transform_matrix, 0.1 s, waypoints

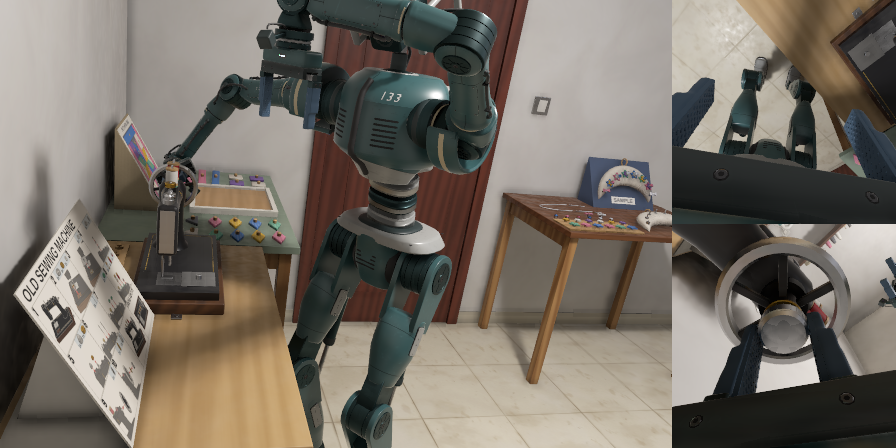R 289 -506 199, 57 82 1, -72 49 50, 38. L 414 44 486, 0 0 -100, 0 -100 0, 110. Base. Camera 1144 810 641, -73 -61 -32, -67 73 13
right matrix: -0.407 -0.716 0.568 0.289 0.286 0.490 0.823 -0.506 -0.867 0.498 0.005 0.199; gripper: 0.038
left matrix: 1.000 0.000 0.000 0.414 0.000 -1.000 0.000 0.044 0.000 0.000 -1.000 0.486; gripper: 0.110
base: 0.000 0.000 0.000

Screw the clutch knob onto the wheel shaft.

right matrix: -0.407 -0.716 0.568 0.295 0.286 0.491 0.823 -0.498 -0.868 0.497 0.005 0.199; gripper: 0.027
left matrix: 1.000 0.000 0.000 0.415 0.000 -1.000 0.000 0.044 0.000 0.000 -1.000 0.485
